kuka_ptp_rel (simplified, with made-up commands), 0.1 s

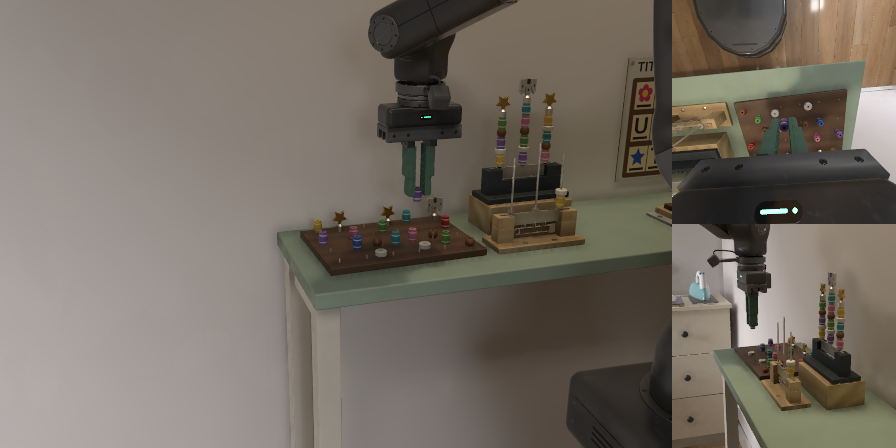R joints -42 24 91 0 64 39, 425 245 956, 0 0 -100, -6 100 0, 13. Torso joints 387. Camera -578 575 1262, 93 -19 -33, -21 -98 -1

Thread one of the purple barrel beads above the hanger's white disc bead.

PTP_REL {A1 2.24, A2 -1.65, A3 0.15, A4 -0.01, A5 1.49, A6 -2.24}
GRIP(9.1)
